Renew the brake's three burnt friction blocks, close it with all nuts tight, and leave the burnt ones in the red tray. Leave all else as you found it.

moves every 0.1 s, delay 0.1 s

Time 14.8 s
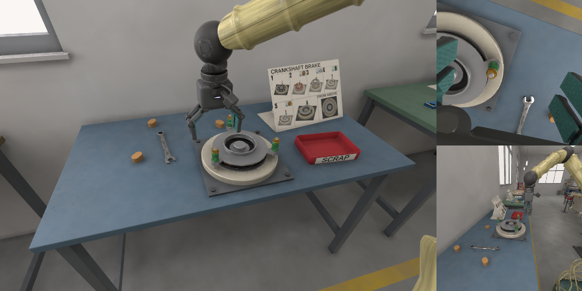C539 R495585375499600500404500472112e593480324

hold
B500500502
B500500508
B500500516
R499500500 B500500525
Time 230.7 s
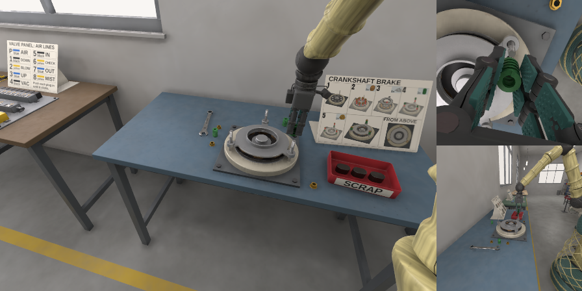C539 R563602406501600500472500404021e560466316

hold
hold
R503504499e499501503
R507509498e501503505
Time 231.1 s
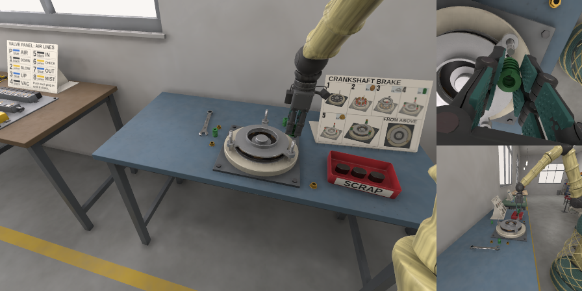C539 R563603406500600500472500404021e559466316

R507512498
R506512499
R503511499
R500511499
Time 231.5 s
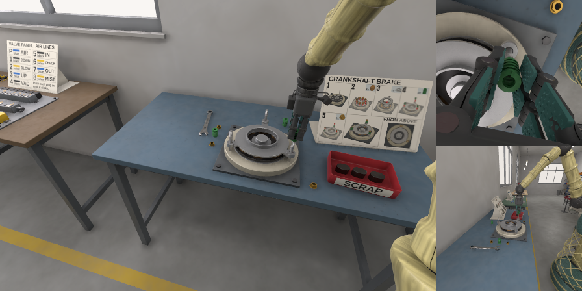C539 R566608405500600500472500404021e560467318

R499514500
R500519500
R500523500
R500523500
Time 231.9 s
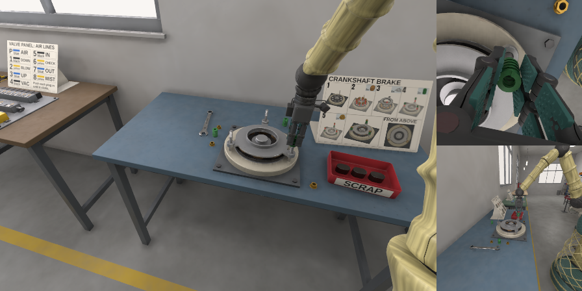C539 R566615405500600500472500404021e561470322

R499519499
R499512499
R499506499
hold
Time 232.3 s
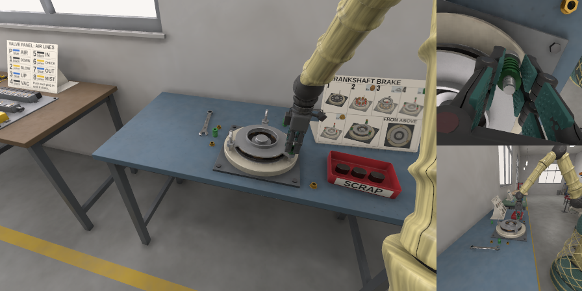C539 R566622405500600500472500404021e561474327

hold
R500501500500500500513
hold
hold
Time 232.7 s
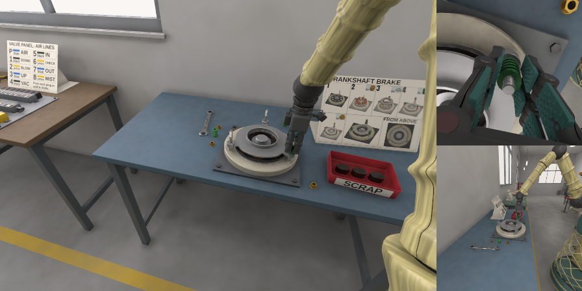C539 R566623405500600500472500404034e561474327

hold
R499495499
R499487500
R500477500
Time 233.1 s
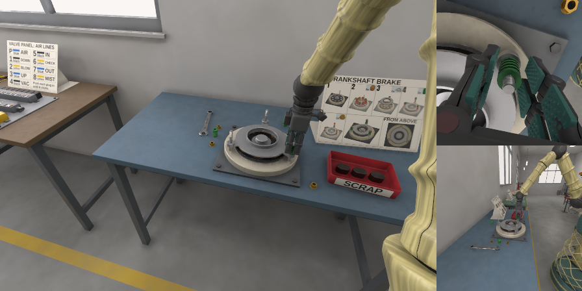C539 R566621405500600500472500404034e561473327

R500467500e497486482
R501468505500500500505e497489486
R503479515e500499498
R506492529e503510513
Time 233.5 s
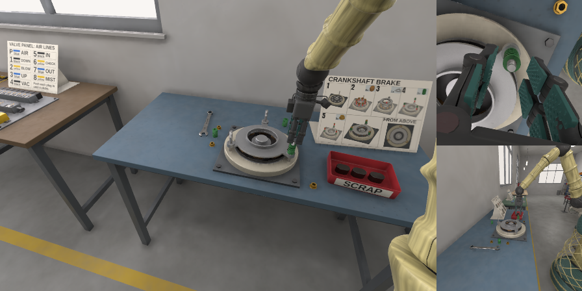C538 R566609407500600501472501404039e561469321

R510499543e505519525
R511500550e506524531
R511500552500500500500e506526532
R511500553e505528533
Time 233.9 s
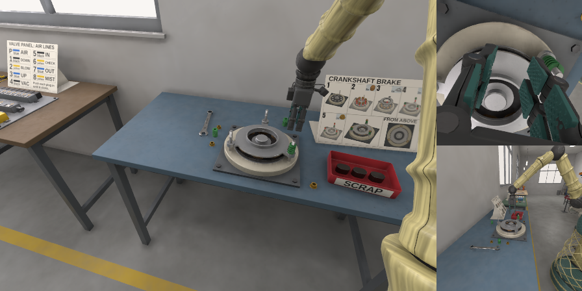C539 R570608425500600500472500404039e563475329

R511501553
R512501553
R512500553
R511500552
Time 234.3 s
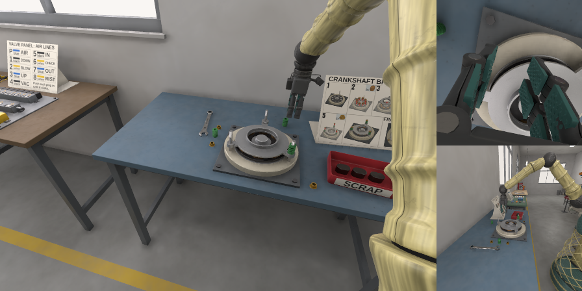C539 R576608448500600499472499404039e565489343

R510501552
R511501552
R511503552
R509511544
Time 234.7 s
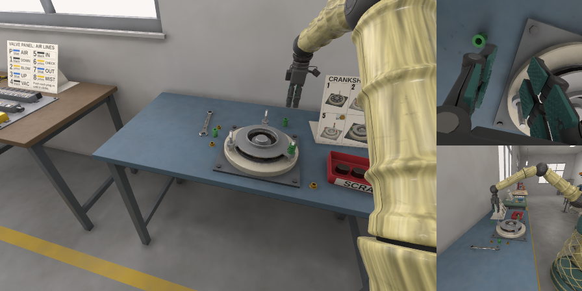C539 R580608471500600499472499404039e567507357

R506524532
R504536518
R501544507
R499542501
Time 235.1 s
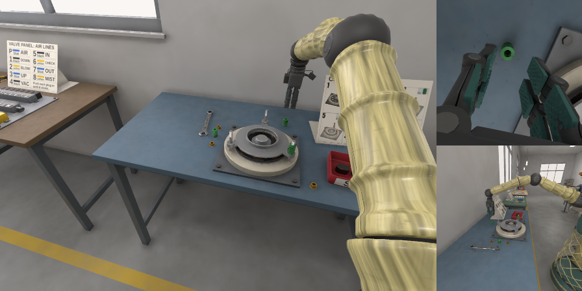C539 R583620483500600499472499404039e568528368

R499531499
R500516499
R500506499
hold
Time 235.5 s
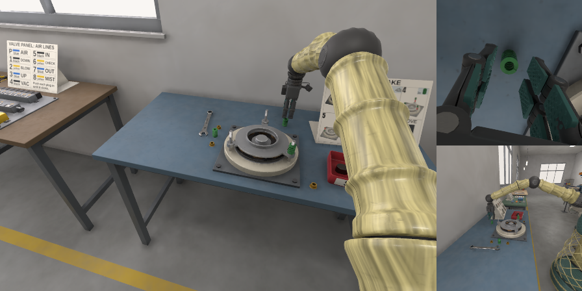C539 R583631483500600500472500404039e568534370

hold
hold
R499500499500493500500
R498502499500484500500
R498504499500473500500e503502501
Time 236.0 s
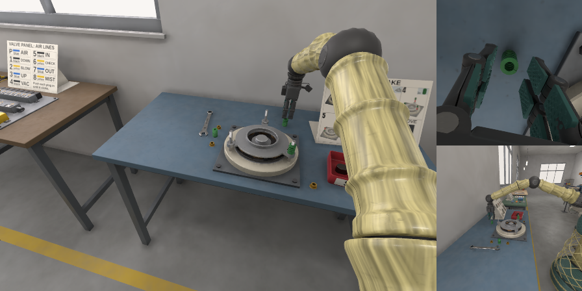C539 R583632483500600500476500403039e568534370

R498506500500464500500
R498506500500463500500
R498507499500468500500
R499512499500480500500
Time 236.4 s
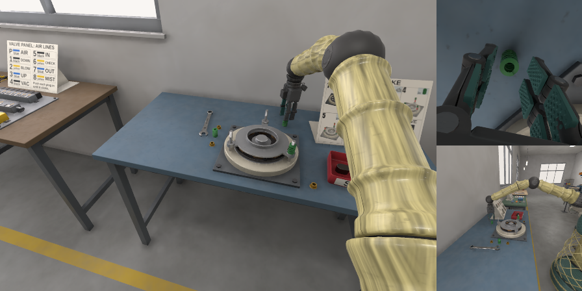C539 R582634483500600500523500403039e571535370

R500517500500492500500
R499517500500498500500
R499514500
R499507499
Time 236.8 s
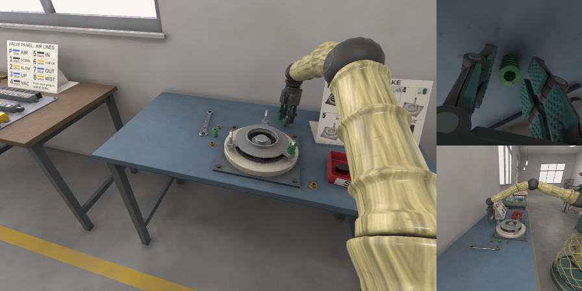C539 R582641483500600500540500409039e572539371

R499501499500500500460
hold
hold
hold
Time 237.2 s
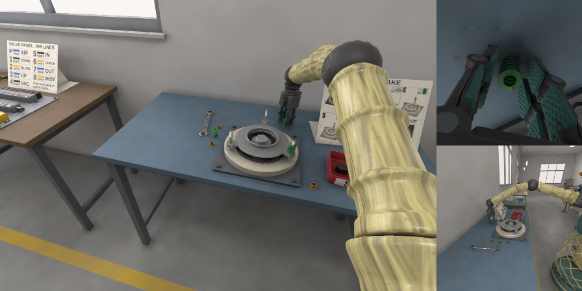C539 R582643483500600500541500409025e572540372

hold
hold
R500491500
R500480500
R498463499
